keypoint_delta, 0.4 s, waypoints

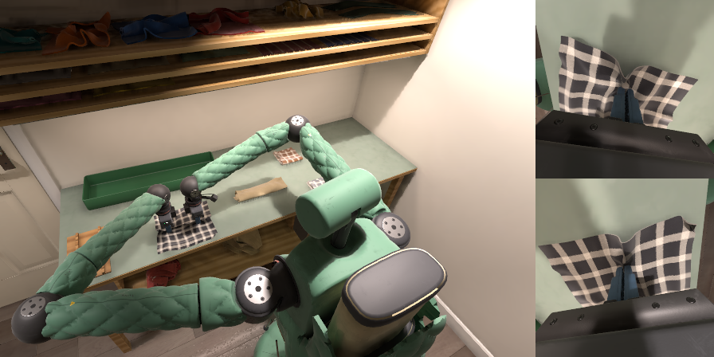R -269 1030 829, 0 100 0, 40 0 -91, 2. L -385 1029 778, 0 100 0, -41 0 91, 3. Base. Camera 1045, 3 68 74, 100 -4 0

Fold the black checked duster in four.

R507470507499499502497500510 L509469502497500501495501509 B500500500
